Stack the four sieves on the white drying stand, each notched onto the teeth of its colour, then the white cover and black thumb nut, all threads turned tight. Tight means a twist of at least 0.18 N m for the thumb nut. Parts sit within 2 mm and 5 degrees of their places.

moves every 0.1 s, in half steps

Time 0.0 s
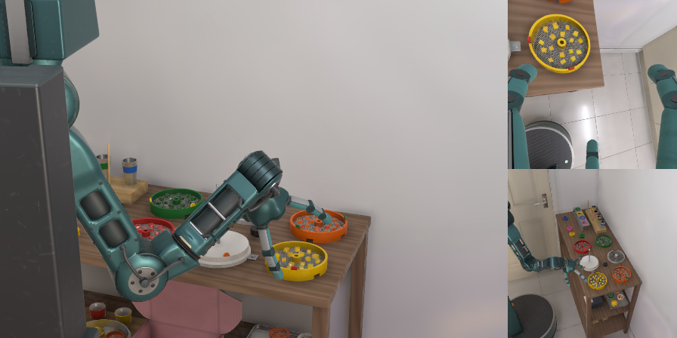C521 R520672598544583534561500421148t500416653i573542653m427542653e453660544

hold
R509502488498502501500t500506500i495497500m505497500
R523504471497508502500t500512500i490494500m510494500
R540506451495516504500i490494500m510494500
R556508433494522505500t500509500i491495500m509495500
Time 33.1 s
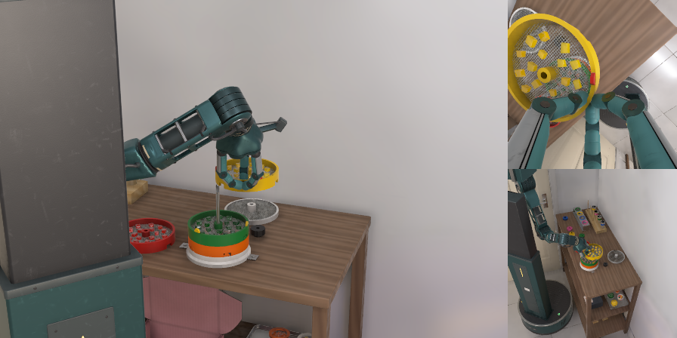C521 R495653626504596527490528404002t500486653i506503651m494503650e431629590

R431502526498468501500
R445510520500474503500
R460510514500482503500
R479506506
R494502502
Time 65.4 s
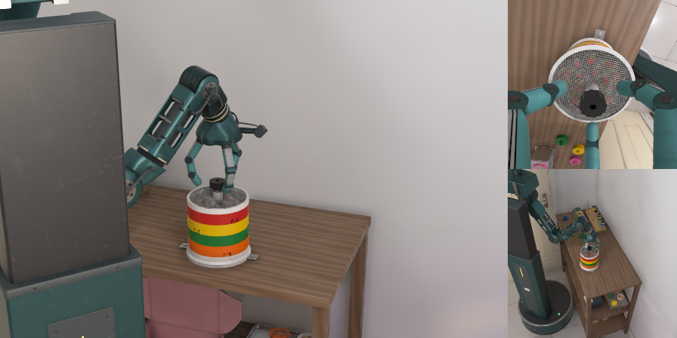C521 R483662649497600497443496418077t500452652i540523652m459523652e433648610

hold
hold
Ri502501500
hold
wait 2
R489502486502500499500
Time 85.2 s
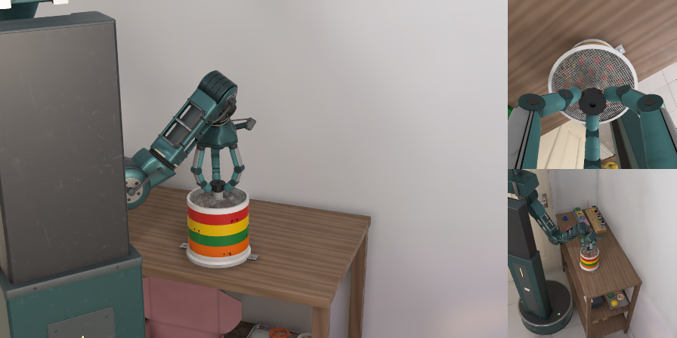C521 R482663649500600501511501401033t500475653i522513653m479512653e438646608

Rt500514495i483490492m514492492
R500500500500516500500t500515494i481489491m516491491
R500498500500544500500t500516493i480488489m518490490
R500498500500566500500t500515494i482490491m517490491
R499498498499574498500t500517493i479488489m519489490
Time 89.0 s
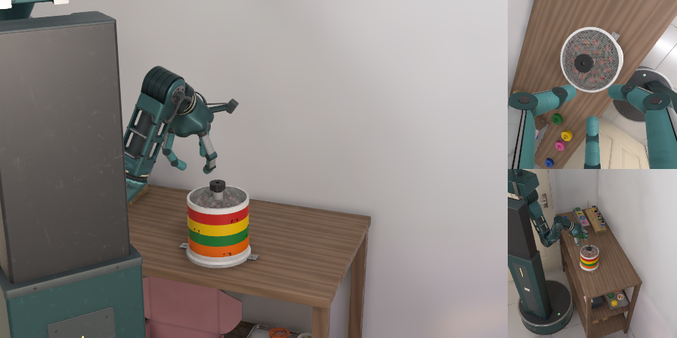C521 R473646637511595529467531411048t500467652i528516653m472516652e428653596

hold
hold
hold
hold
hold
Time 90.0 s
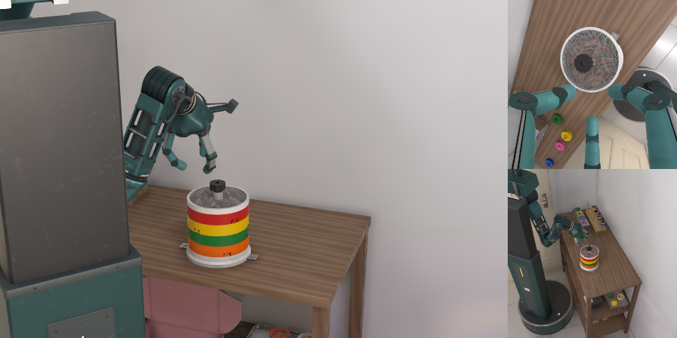C521 R473646637511595529466531411048t500467652i528516653m472516652e428653596

done
